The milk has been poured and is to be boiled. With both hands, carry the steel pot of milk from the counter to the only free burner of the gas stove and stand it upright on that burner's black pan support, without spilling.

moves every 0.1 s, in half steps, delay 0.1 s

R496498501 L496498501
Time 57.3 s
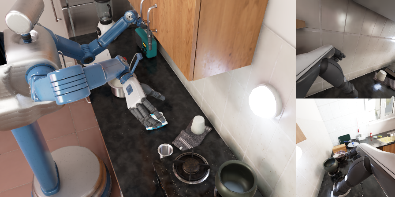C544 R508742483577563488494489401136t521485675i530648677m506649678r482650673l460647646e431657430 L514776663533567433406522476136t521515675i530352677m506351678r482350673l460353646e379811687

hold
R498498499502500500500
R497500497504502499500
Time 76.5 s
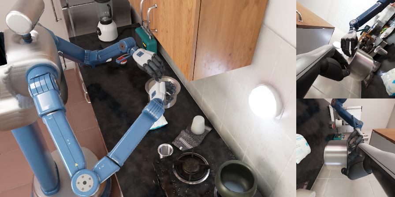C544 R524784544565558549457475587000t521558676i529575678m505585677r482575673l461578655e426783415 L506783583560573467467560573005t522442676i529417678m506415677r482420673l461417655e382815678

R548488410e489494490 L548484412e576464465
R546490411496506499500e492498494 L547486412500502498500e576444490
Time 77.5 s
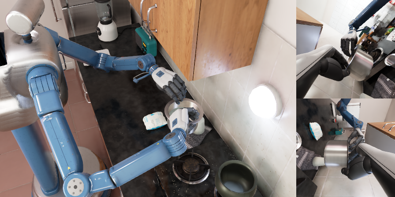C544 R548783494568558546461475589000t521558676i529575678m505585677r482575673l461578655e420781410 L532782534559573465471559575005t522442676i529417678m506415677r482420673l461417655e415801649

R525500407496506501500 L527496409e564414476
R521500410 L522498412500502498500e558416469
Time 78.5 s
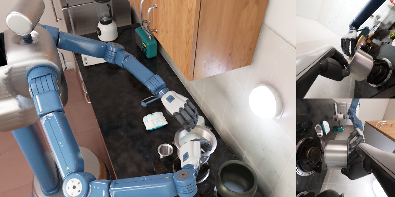C544 R557787451569557544464475590000t521558676i529575678m505584677r482575673l461578655e422777409 L542786492558573463473560576005t522442676i531417678m506415677r482420673l461417655e437768630

R490500469 L489496470e510476465
R491498482 L489496482e508480473
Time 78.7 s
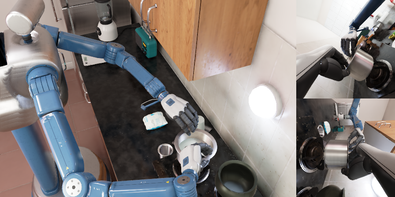C544 R557788446569557544464475590000t522558676i531575678m506584677r482575673l461578655e421776408 L542787487558573463473560576004t522442676i531417678m506415677r482420673l461417655e438766626

R493496489 L492494492e508476482
L493494498e509476485
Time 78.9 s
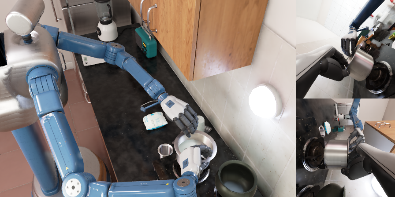C544 R556788444569557544464475590000t522558676i531575678m506584677r482575673l461578655e421776408 L541787485558573463473560576004t522442676i531417678m506415677r482420673l461417655e439765625

R494494499
L492492502
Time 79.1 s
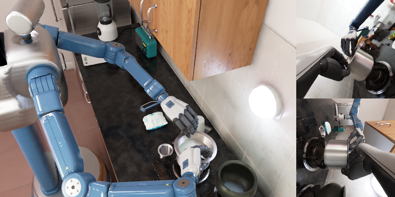C544 R556788444569557543464475590000t522558676i531575678m506584677r482575673l461578655e421775408 L541787485558573463473560576004t522442676i531417678m506415678r482420673l461417655e439764624

hold
hold
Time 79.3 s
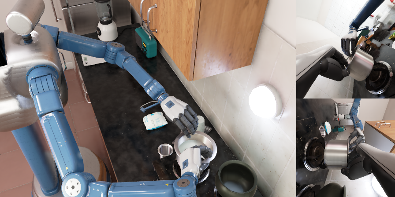C544 R556788444569558543464475590000t522558676i531575678m506584677r482575673l461578655e421775408 L541787485558573463473560576004t522442676i531417678m506415677r482420673l461417655e439764624

R494498501 L492496502
R492502500 L490500502502500500500e506484490
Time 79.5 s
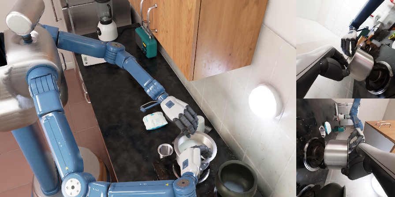C544 R556788444569558543464476590000t522558676i531575678m506584677r482575673l461578655e421775408 L541787485558572463473560576004t522442676i531417678m506415677r482420673l461417655e439764624

R487508499500502498500 L488506501503500497500e504486493
R485510499501502496500 L484508500503500495500e502496491
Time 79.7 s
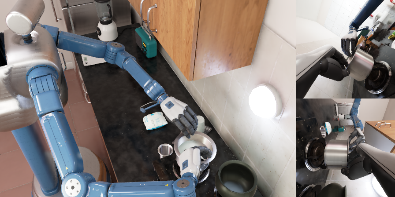C544 R556790444569558543464475590000t522558676i531575678m506584677r482575673l461578655e421776408 L541788485559572463474560576004t522441676i531417678m506415677r482420673l461417655e439764624

R487514499501502496500 L484512500503500497500
R490512500 L488510501
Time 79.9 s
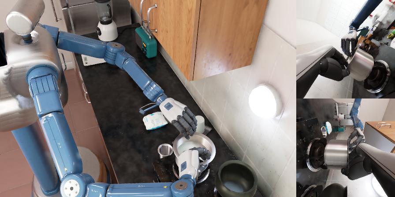C544 R555791443571556544464475590000t522558676i531575678m506584677r482575673l461578655e419778408 L540790484560572464475560576004t522441676i531417678m506415677r482420673l461417655e439765625

R494508501 L490508500502500500500t502478491i498515494
R496504501 L492504502
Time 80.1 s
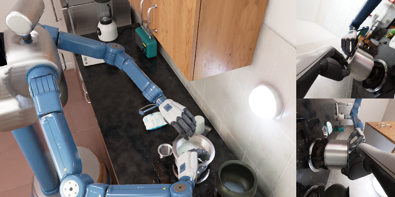C544 R554794443571555544464475590000t522558676i531575678m506584677r482575673l461578655e418779409 L540792484560572464475559577004t522441676i531417678m506415677r482420673l461417655e438766625

R494502501498500499500 L494502501
R494502501 L495500503
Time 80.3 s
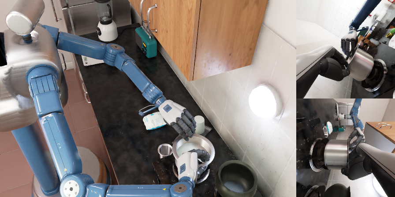C544 R554794443571555544464475590000t522558676i531575678m506584677r482575673l461578655e418780409 L539793484561571464475559577004t522441676i530417678m506415677r482420673l461417655e438767624

L495500503
R499500502498502500500
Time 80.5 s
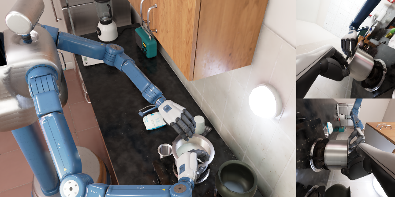C544 R554794443571555544463475590000t522558675i531575678m506584677r482575673l461578655e418780409 L539793484561571464476559577004t522441676i530417678m506415677r482420673l461417655e438768624

hold
hold
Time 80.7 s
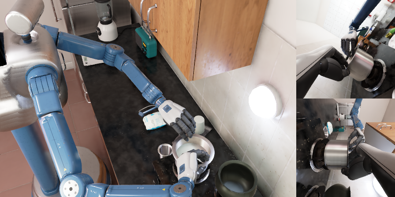C544 R554794443571555544464475590000t521558675i531575678m506584677r482575673l461578655e418780409 L539793484561571464476559577004t522441676i530417678m506415677r482420673l461417655e438768624

R499502502t501515495i498485494m500496499 L496500501t502484494i499512496m500505498
Rt500505498i499495498m500499499 Lt500494498i500504499m500502499
